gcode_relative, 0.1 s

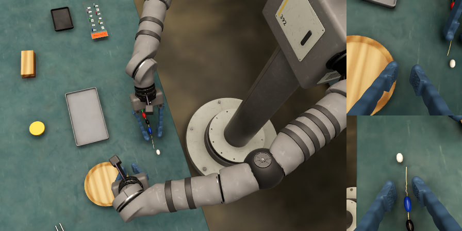R 559 89 23, 1 57 -82, 100 -1 0, 26. L 672 193 49, -13 -53 -84, -99 2 14, 20. Camera 752 478 1203, -22 -34 -92, -94 33 10

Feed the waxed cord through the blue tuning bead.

T1 G91 G1 X2.5 Y3.9 Z-3.8 A-2.0 B0.3 C-3.0 S25.8
